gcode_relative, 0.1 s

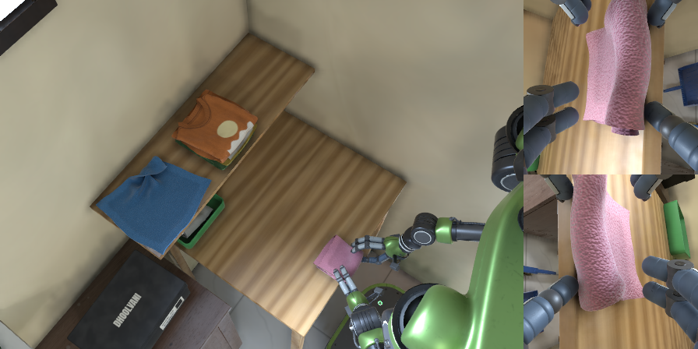R 293 -69 840, 73 54 -42, 50 0 87, 51, tips 0 -35 146, 12 33 147, -12 33 147. L 293 25 840, 74 -53 -42, -50 0 -87, 52, tips 0 36 145, 12 -34 147, -12 -33 147. Base. Camera 188 499 2493, 29 -34 -90, -81 -58 -4

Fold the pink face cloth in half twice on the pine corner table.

T1 G91 G1 X-0.6 Y0.4 Z-1.3 A0.0 B0.0 C0.0 S42.4
T1 M100 (thumb) 0.0 1.2 0.0
T1 M100 (index) 0.0 -1.3 0.0
T1 M100 (middle) 0.0 -1.2 0.0
T2 G91 G1 X-0.5 Y-0.3 Z-1.0 A0.0 B0.0 C0.0 S43.2
T2 M100 (index) 0.0 1.2 0.0
T2 M100 (middle) 0.0 1.3 0.0
